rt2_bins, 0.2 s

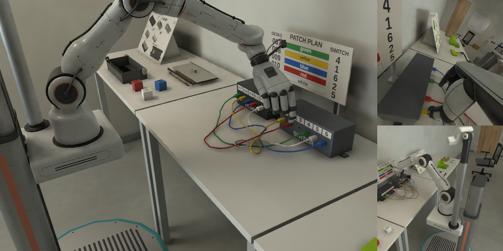R 728 -271 102, 19 -7 -98, -21 -98 3, 47, tips 25 16 176, 21 107 178, 9 62 104, -14 56 92, -30 56 84. Base. Camera -32 -1128 663, 37 81 -47, 89 -44 -7

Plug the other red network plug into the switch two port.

0 112 121 139 125 118 151 175 126 135 129 128 128 128 128 128 128 128 129 129 128 128 128 128 128 128
